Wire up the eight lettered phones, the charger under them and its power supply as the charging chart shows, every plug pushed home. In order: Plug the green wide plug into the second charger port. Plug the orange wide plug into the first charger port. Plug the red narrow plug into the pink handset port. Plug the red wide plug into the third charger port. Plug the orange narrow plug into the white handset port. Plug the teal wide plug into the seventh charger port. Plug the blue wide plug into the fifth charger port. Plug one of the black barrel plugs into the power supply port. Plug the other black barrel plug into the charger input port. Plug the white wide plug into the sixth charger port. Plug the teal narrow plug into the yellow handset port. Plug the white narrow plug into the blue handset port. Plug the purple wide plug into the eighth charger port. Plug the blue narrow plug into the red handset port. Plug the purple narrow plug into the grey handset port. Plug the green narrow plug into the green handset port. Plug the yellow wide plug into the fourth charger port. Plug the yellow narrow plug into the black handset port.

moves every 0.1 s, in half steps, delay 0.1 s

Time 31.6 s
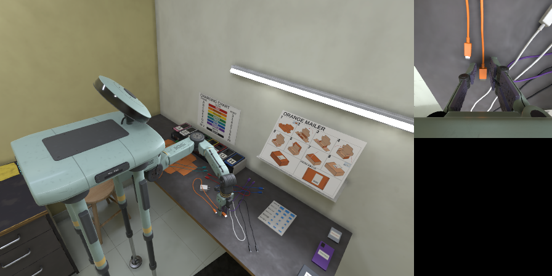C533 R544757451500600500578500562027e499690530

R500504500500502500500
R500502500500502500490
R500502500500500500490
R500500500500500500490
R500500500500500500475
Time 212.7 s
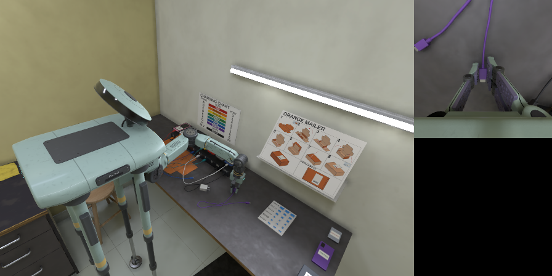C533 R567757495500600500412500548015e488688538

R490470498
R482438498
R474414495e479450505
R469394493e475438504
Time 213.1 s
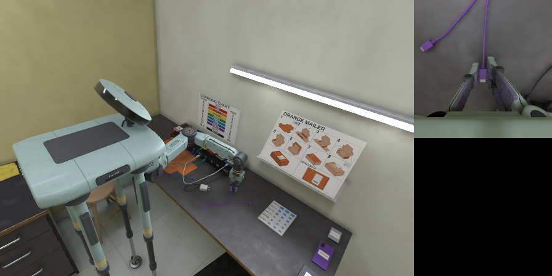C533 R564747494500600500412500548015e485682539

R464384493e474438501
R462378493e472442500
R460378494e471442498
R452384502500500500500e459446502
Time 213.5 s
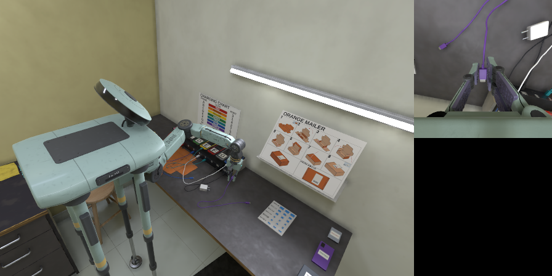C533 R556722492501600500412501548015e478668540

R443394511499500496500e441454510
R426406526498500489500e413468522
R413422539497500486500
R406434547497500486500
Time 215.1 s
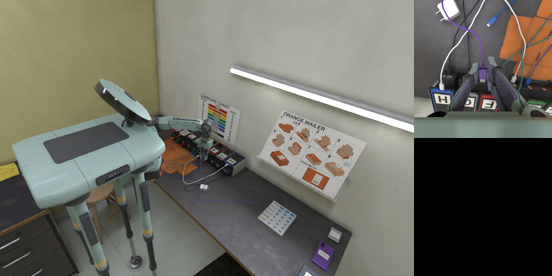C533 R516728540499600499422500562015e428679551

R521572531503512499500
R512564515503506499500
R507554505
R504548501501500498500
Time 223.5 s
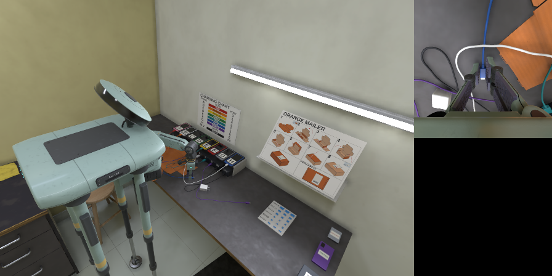C533 R492756521499600500488500599011e406695547

R538458552
R526436539
R510420519503498499500e508458501
R497418503503494499500e495452496
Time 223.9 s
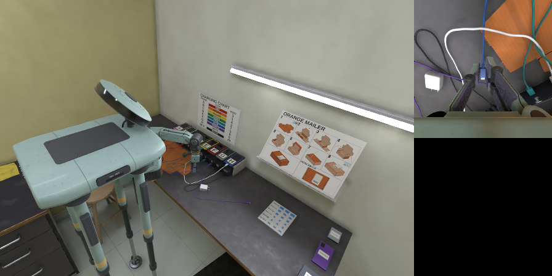C533 R498742530500600500488500599011e410689548

R492430497500490500500e496458494
R502454513498474499500e501474496
R518480538497458501500e516480502
R541496564499446502500e535482509
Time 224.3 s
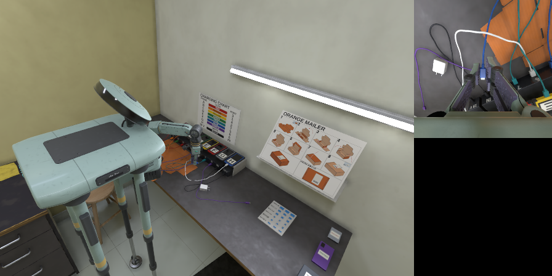C533 R499731533500600500469500595011e411682547

R557500578502440501500e545486512
R559500577503444499500e549490512
R552502568503454499500e548490509
R538508548503470499500
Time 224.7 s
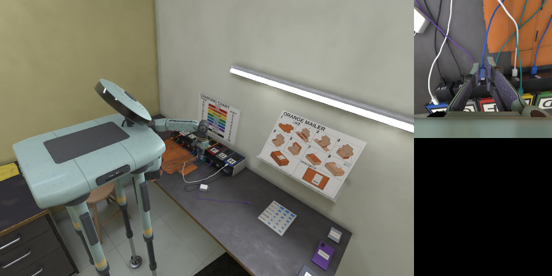C533 R511732549499600499434500575011e421679550

R525516530501482498500
R520516522501492498500
R520512522
R518508520
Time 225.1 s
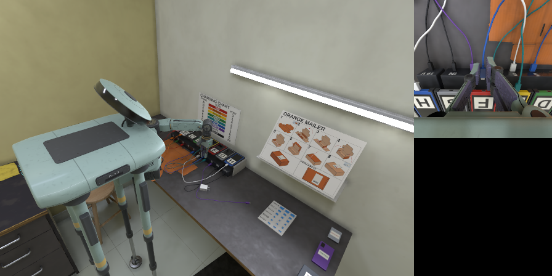C533 R516734555500600499428500569011e426681551

R514504514
R508500507
R504500506
hold
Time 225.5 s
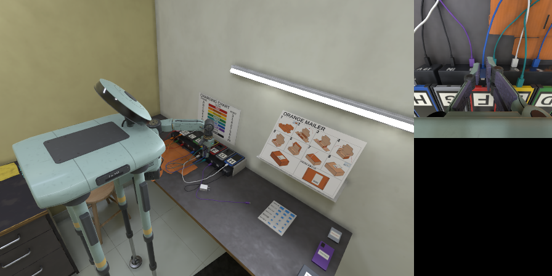C533 R518735557500600500428500570011e428682551

hold
hold
R506498507
R512498515
R513500517
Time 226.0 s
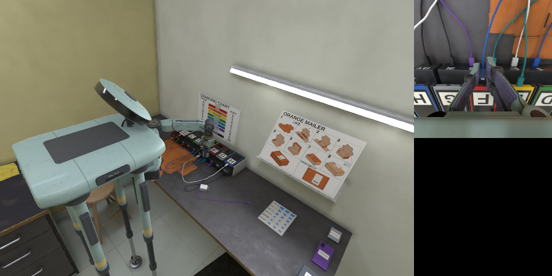C533 R519735558500600500428500570011e430682551

R513500517e513494500
R512500515
R511500510503500499500
R509500510
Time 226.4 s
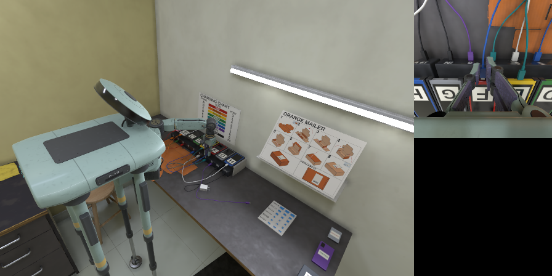C533 R521735561499600499428500570011e433681552

hold
hold
hold
R506500507
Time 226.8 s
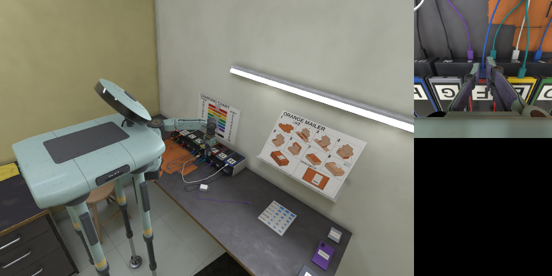C533 R522735562499600500428500570011e433681552

R509500510
R511500510
R512500513
hold
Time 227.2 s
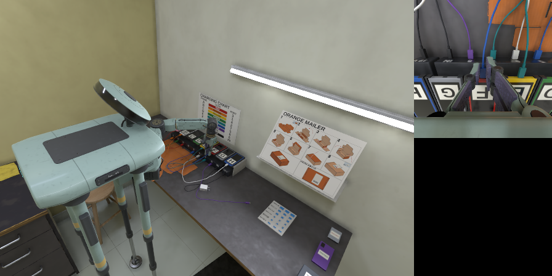C533 R522735562498600499428500570012e434681552

R509500510
R505500504
R502500501
R500500500
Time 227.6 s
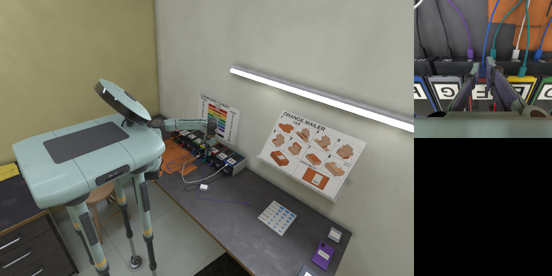C533 R522735562499600500428499569011e433682552

R499500497
hold
R499498497
hold
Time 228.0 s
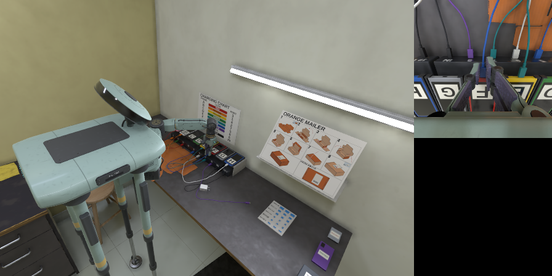C533 R522735562500600501428500570011e433682552

hold
R498500499500500500511
hold
hold
hold
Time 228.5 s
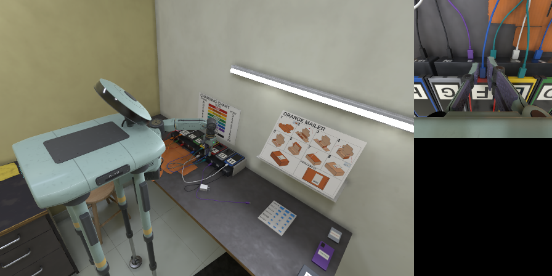C533 R522735562500600501428500569022e432682552

hold
hold
R497496497
R493490491
R493476489
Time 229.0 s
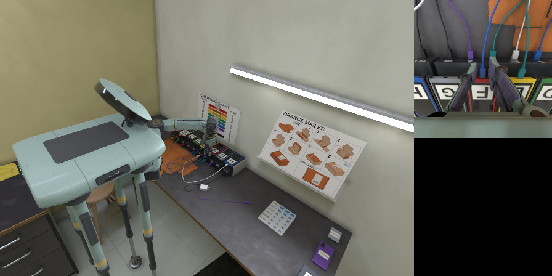C533 R521734561500600501428500569022e432681552

R498460489
R509460476499504502500e512472496
R524478453497510501500e522480497
R536496426500516500500e534490500
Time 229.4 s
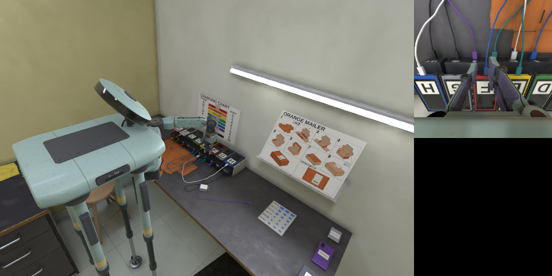C533 R523727555500600500431500572022e434677551

R543504405500520500500e544498501
R551506391500522500500e558498500
R552508387500522500500e567500497
R551508389498522499500e570498494
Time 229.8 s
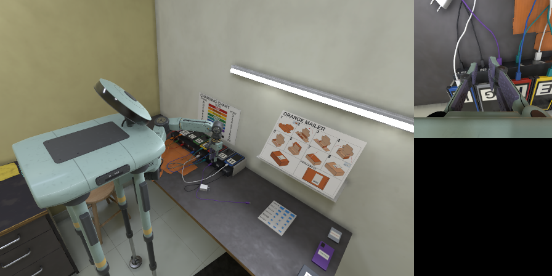C533 R533728532500600501443499582022e446676551

R551506389498522499500e576498490
R553506390500524500500e585498484
R557506391500524500500e591500478
R562504395498522499500e594498470
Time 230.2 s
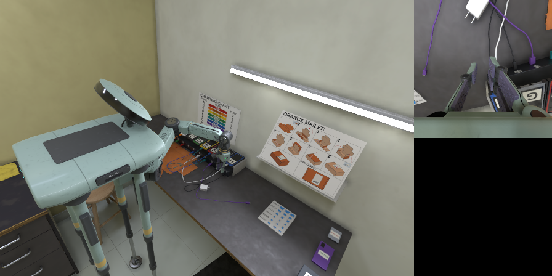C533 R545729509499600501458499591022e464675547

R571504398498522499500e599500462
R578502403498522499500e603500452
R582500409498522499500e601504445
R585500414501522498500e597506438
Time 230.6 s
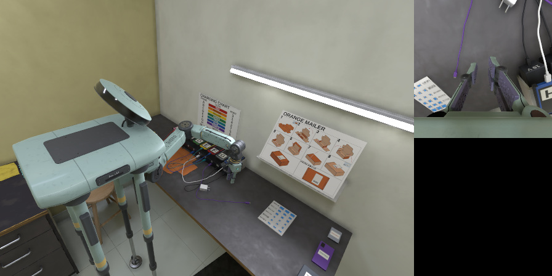C533 R562730487499600500474500597022e487675536

R587502415501524498500e592502429
R587502415499522497500
R589500413499522497500
R577510424501520498500e571508417
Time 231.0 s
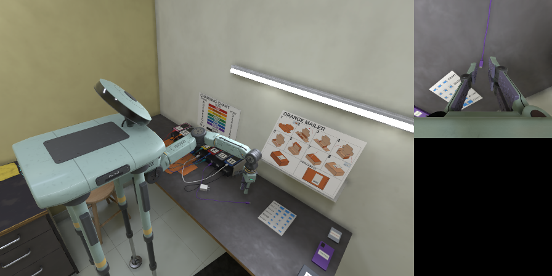C533 R581730468499600500491500600022e507677519

R563528438501516498500
R542542460499512497500
R521548482499506497500
R510540497
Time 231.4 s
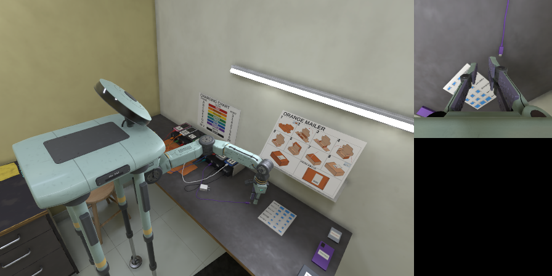C533 R590738458499600500500500600022e516682508

R502528501
R499518502
R501510503
R501504503
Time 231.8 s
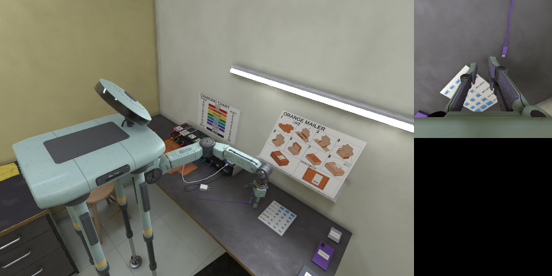C533 R591742458500600500500500600022e516684508

R500502500
hold
hold
R494506511
R485512522500502500500e485496522
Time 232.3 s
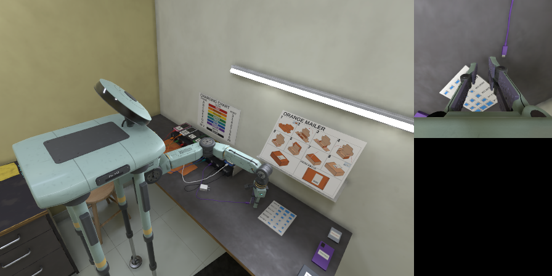C533 R591743458500600500500500600022e516685509

R475522540500504500500
R466530552500504500500
R466536552
R475534540500502500500
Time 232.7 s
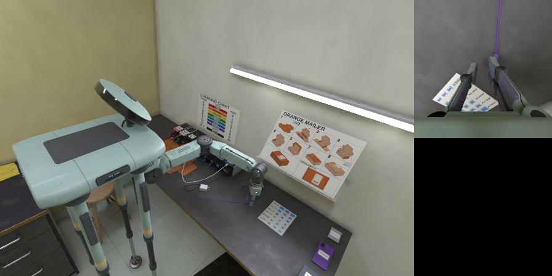C533 R585748467500600500502500600022e509687519

R485532524
R491530512
R496526505
R499518502
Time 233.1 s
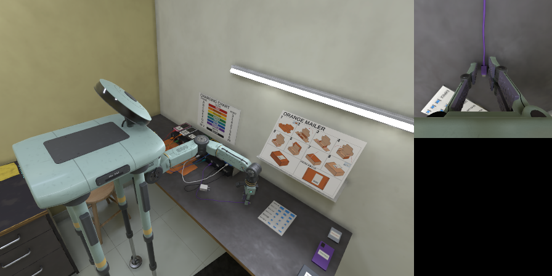C533 R582755472500600500503500600022e507690522

R500510500
Re500496500
R500502500500502500490
R500502500500502500490
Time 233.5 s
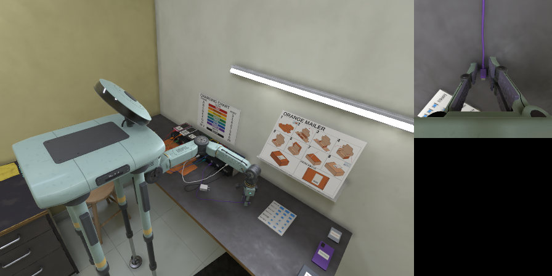C533 R582757472500600500503500600022e507690522

R500502500500500500490
R500502500500498500484
hold
hold
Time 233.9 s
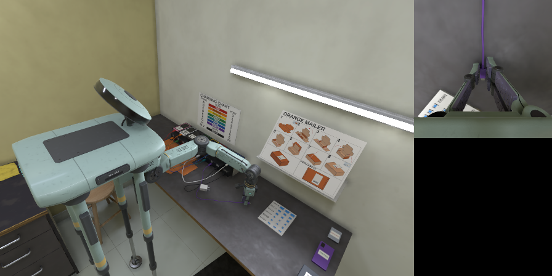C533 R582757472500600500503500600012e507690522

hold
hold
hold
hold
R494488500
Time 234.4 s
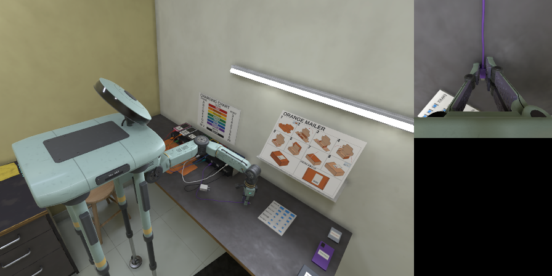C533 R582757472500600500503500600011e507690522

R485470501
R471440502e481466517
R459418502e473452520
R448398502e466446524
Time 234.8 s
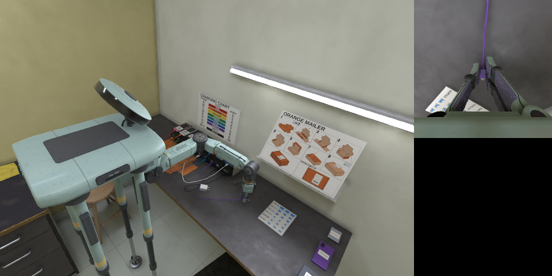C533 R576745472501600500503500600011e502684526

R444390503e465440519
R438390505e461442520
R431394509e451448525
R417404517498500499500e434456535
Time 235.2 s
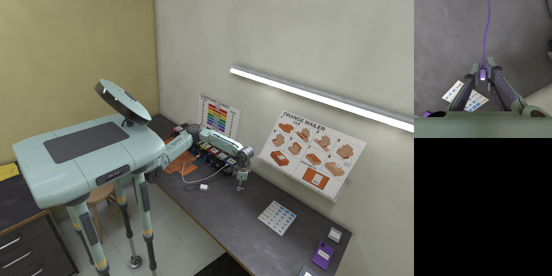C533 R562721473501600500503500600011e493671531

R408418526497502497500e418464543
R399424531498500495500
R394428534498500495500
R393432535497500497500
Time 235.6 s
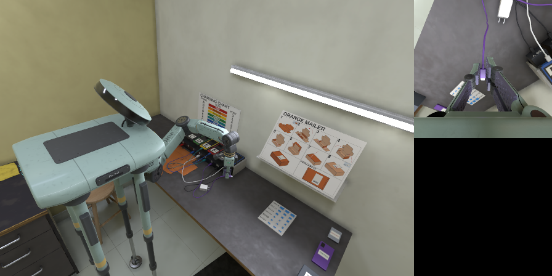C533 R541704479507600499504501600011e473665541

R396440541497500497500e398494533
R400462559e393508531
R407488579501500504500e377502523
R419516592501500509500e373498511
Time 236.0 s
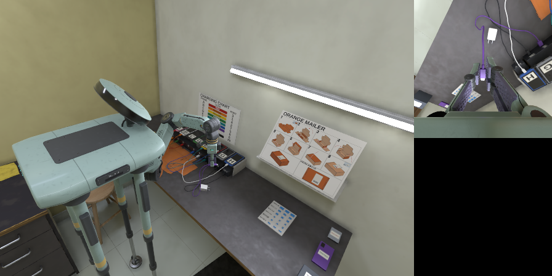C533 R519696492508600498503502600011e448666547

R430532598502500511500e380500503
R444542601503496510500e395504496
R457548599503488510500e410496489
R493554589504470508500e454496492
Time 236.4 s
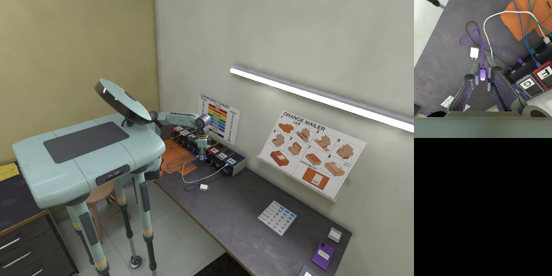C533 R507705514501600499499501600011e425666547

R530558575503452503500e500500500
R559570571502438501500
R574572565503432499500e552524515
R574568561503432499500
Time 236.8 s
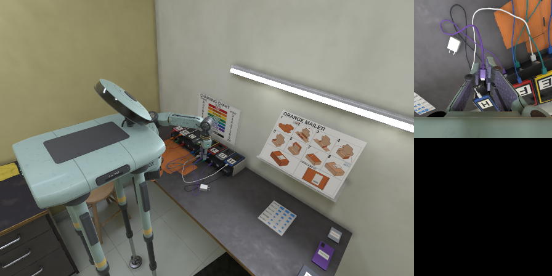C533 R517719529499600499458500591011e430668548

R568562553503440499500
R551556540501454496500
R535548526501472496500
R527534520501486498500
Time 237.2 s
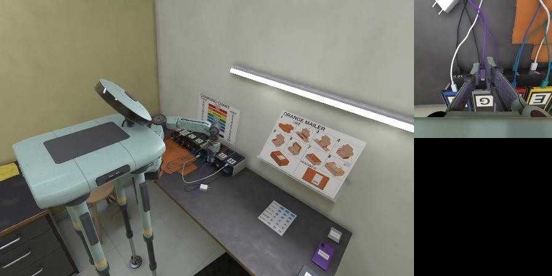C533 R528732538500600499430500571011e439674550

R524522522e521506501
R520512520
R516504514
R510502508
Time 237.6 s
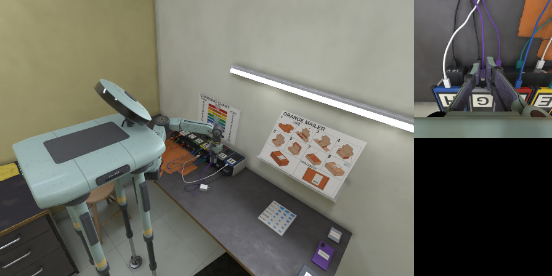C533 R532735542500600499428500569011e442675551

R506500507
hold
hold
hold
R506500507
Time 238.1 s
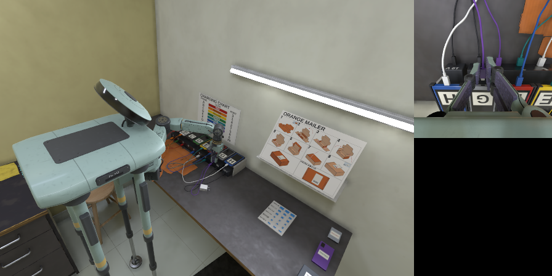C533 R533735543500600500428500570011e443675551

R512500513
R513500516502500501500
R512500513
R510498512
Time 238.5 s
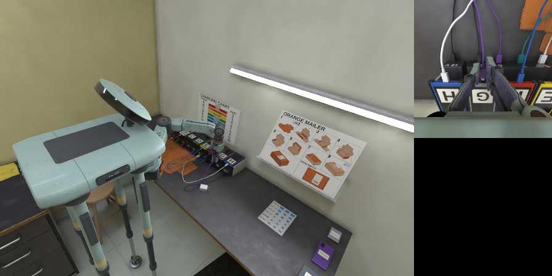C533 R535735546499600500428499570011e446676551

R509500510501500498500
R507500509
R506500507
hold
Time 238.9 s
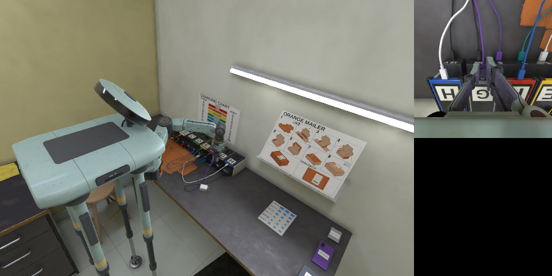C533 R536735547499600500428500570011e446676551

hold
R508500507
R509500510
R509500510
R509500510
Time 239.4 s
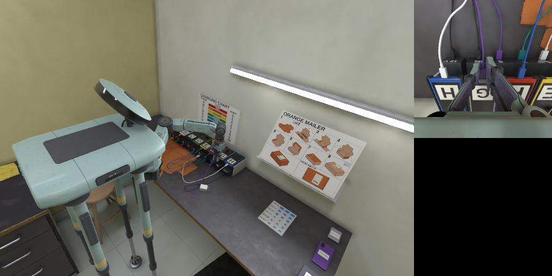C533 R537735547499600500428500570011e447676551

hold
hold
R504500506
R502500501
